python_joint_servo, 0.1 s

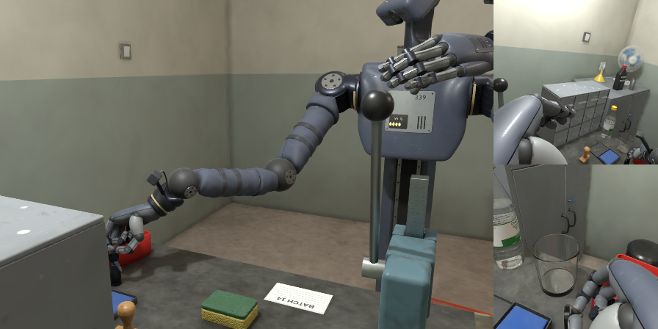R joints 44 14 20 54 -28 -52 76, 718 -541 71, 58 0 -82, 11 -99 7, 0, tips 18 37 105, 19 54 107, 7 44 67, -10 42 60, -21 40 54. L joints 65 16 -19 88 74 -75 35, 605 23 452, -11 -81 -57, -90 33 -29, 96, tips 15 12 123, 21 -106 124, 4 -106 125, -13 -107 122, -28 -104 102. Torso joints 617. Camera 1345 93 473, -88 -43 -23, -44 90 -1
right.servo_j([0.760, 0.251, 0.345, 0.949, -0.480, -0.914, 1.332])
right.gripper.move(0.000)
right.move_thumb(0.018, 0.037, 0.105)
right.move_index(0.019, 0.054, 0.107)
right.move_middle(0.007, 0.044, 0.067)
right.move_ring(-0.010, 0.042, 0.060)
right.move_little(-0.021, 0.040, 0.054)
left.servo_j([1.133, 0.279, -0.330, 1.541, 1.291, -1.309, 0.603])
left.gripper.move(0.096)
left.move_thumb(0.015, 0.012, 0.123)
left.move_index(0.021, -0.106, 0.124)
left.move_middle(0.004, -0.106, 0.125)
left.move_ring(-0.013, -0.107, 0.122)
left.move_little(-0.028, -0.104, 0.102)
torso.move(0.617)

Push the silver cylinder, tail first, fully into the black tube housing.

right.servo_j([0.766, 0.256, 0.343, 0.873, -0.498, -0.866, 1.363])
right.move_thumb(0.019, 0.044, 0.102)
right.move_index(0.021, 0.046, 0.102)
right.move_little(-0.021, 0.040, 0.055)
left.servo_j([1.132, 0.280, -0.330, 1.542, 1.291, -1.309, 0.603])
